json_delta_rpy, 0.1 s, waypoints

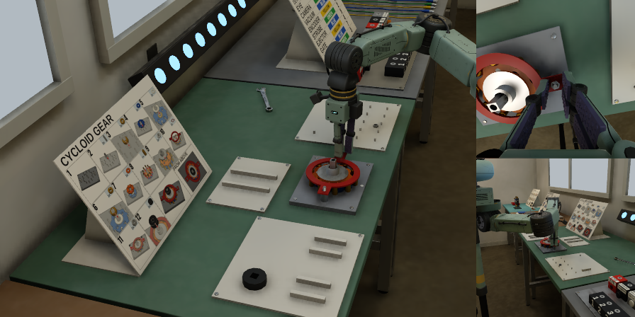R 589 -78 54, 0 0 -100, -49 -87 0, 20. Base. Camera 679 1383 912, 10 -85 -52, -99 -8 -6

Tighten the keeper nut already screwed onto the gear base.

{"arm": {"position": {"x": 0.5, "y": -0.2, "z": -0.6}, "rotation": {"roll": 0.0, "pitch": 0.0, "yaw": 36.0}}, "base": {"forward": -0.2, "left": -0.4, "turn_left": 0.0}}
